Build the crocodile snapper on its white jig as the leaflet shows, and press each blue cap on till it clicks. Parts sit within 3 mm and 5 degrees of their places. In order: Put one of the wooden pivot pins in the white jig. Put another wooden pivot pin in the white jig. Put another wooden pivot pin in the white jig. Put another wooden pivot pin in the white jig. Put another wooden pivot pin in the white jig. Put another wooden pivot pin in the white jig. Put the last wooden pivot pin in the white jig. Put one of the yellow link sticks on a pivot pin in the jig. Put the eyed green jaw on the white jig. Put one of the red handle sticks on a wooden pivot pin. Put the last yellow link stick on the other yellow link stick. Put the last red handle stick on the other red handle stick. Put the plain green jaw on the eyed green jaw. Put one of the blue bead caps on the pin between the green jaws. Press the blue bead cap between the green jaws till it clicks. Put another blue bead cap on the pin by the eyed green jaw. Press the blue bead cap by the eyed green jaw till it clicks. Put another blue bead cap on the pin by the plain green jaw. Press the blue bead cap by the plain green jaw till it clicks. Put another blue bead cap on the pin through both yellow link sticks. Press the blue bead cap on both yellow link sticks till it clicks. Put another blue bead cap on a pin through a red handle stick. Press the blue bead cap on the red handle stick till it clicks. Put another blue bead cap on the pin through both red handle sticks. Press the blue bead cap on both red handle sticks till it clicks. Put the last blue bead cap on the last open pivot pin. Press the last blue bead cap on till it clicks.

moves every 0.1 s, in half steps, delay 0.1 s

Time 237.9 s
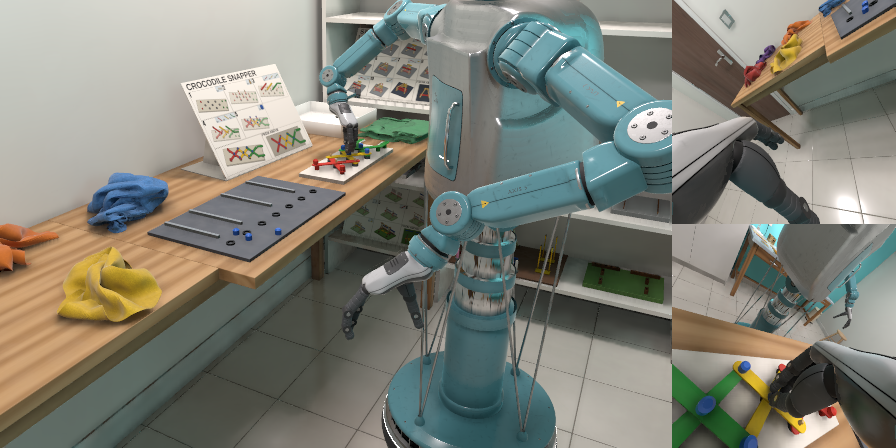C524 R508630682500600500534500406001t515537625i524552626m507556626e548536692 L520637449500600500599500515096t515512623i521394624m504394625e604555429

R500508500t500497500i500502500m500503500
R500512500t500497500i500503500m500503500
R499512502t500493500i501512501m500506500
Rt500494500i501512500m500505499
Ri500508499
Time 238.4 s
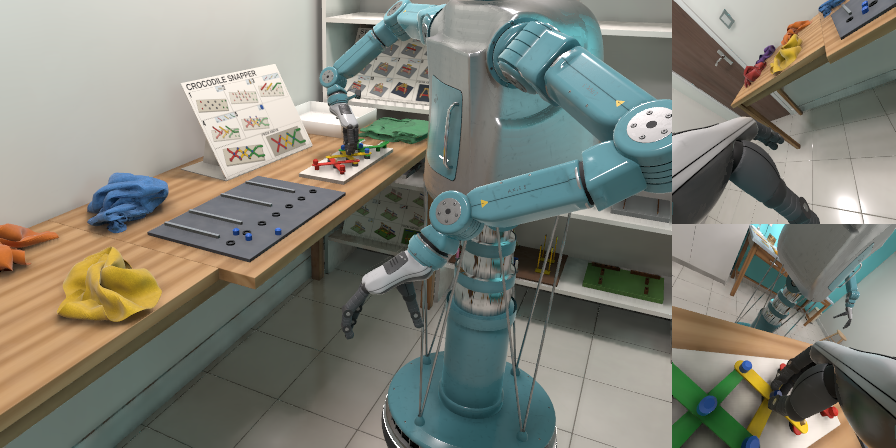C524 R509632682500600500534500406014t515532625i525560626m507562626e548539692 L520637449500600500599500515096t515512623i521394624m504394625e604555429

Rt500501500i499500500m500500499
Ri499498500m500499500
Rt500506500i500495500m500495500
Rt500506500i500494500
Rt500505500i500495500m500495500
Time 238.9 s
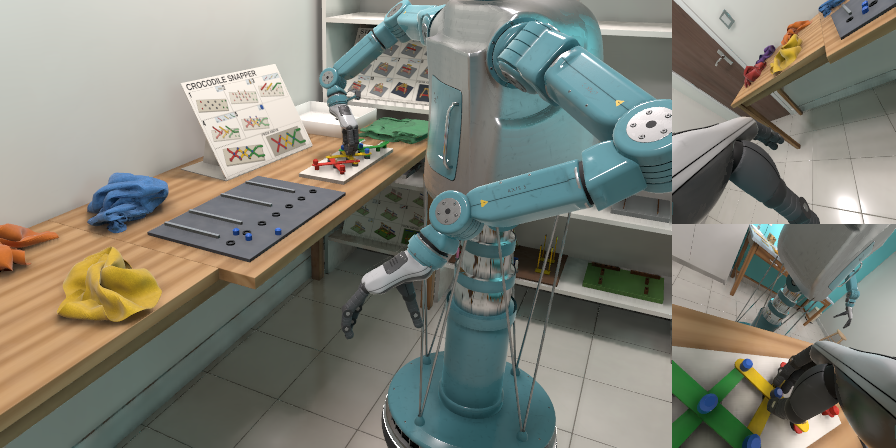C524 R508632682500600500534500406015t515532625i524562626m507562625e548539692 L520637449500600500599500515096t515512623i521394624m504394625e604555429

Ri500494500m500495500
Rt500503499i499498499m499499499
Rt501508497i499497498m499498498
Rt501512496i499496498m499497498
hold
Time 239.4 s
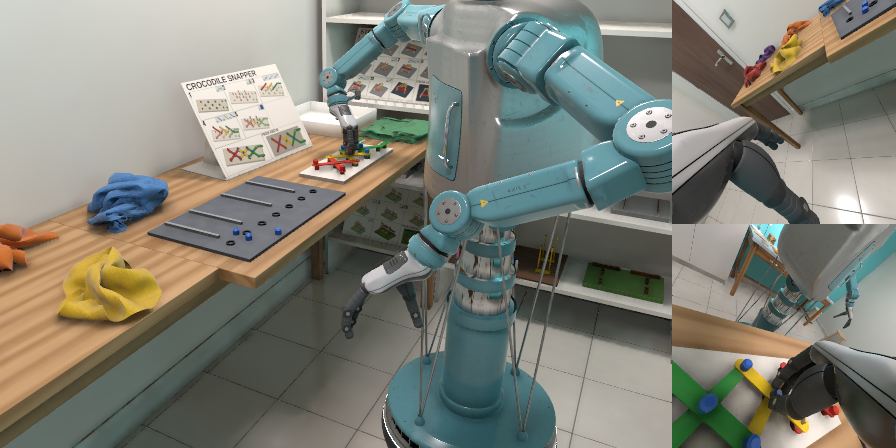C524 R508632682500600500534500406007t515535624i524558625m506558625e548539692 L520637449500600500599500515096t515512623i521394624m504394625e604555429

R500498500i499494498m500496498
R500494500
hold
hold
R501500498
